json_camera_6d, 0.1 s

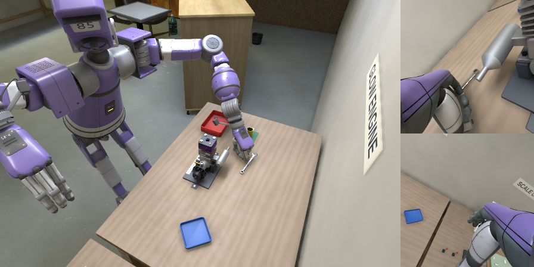R -308 103 499, 1 74 67, 79 41 -46, 96, tips 15 -12 123, 21 106 124, 4 106 125, -13 107 122. L 176 102 1064, 0 74 68, -57 -56 61, 1, tips 18 -35 107, 19 -55 108, 6 -45 63, -10 -43 56. Base. Camera 796, -1 -74 -68
{"right": {"position": [-0.308, 0.103, 0.499], "rotation": [0.615, -0.536, 0.579, 0.789, 0.411, -0.458], "gripper": 0.096, "thumb": [0.015, -0.012, 0.123], "index": [0.021, 0.106, 0.124], "middle": [0.004, 0.106, 0.125], "ring": [-0.013, 0.107, 0.122]}, "left": {"position": [0.176, 0.102, 1.064], "rotation": [-0.824, 0.383, -0.417, -0.566, -0.556, 0.608], "gripper": 0.001, "thumb": [0.018, -0.035, 0.107], "index": [0.019, -0.055, 0.108], "middle": [0.006, -0.045, 0.063], "ring": [-0.010, -0.043, 0.056]}, "base": [0.000, 0.000, 0.000]}

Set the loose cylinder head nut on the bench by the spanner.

{"right": {"position": [-0.308, 0.103, 0.499], "rotation": [0.615, -0.536, 0.579, 0.789, 0.411, -0.458], "gripper": 0.096, "thumb": [0.015, -0.012, 0.123], "index": [0.021, 0.106, 0.124], "middle": [0.004, 0.106, 0.125], "ring": [-0.013, 0.107, 0.122]}, "left": {"position": [0.176, 0.103, 1.066], "rotation": [-0.824, 0.383, -0.417, -0.567, -0.556, 0.608], "gripper": 0.000, "thumb": [0.018, -0.041, 0.103], "index": [0.020, -0.050, 0.105], "middle": [0.006, -0.045, 0.063], "ring": [-0.010, -0.043, 0.056]}, "base": [0.000, 0.000, 0.000]}
